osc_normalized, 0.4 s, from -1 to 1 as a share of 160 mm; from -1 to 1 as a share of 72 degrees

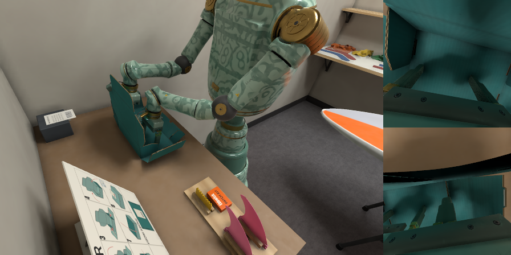R 505 -156 857, 18 5 -98, 30 -95 1, 0. L 440 -20 796, 18 4 -98, 23 -97 0, 109. Base. Camera 585 665 1422, -36 -69 -62, -91 40 8

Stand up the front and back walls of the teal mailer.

[-0.009, 0.000, -0.006, 0.000, 0.000, 0.000, 1.00, -0.001, 0.002, 0.047, 0.000, 0.000, 0.000, -1.00, 0.000, 0.000, 0.000]
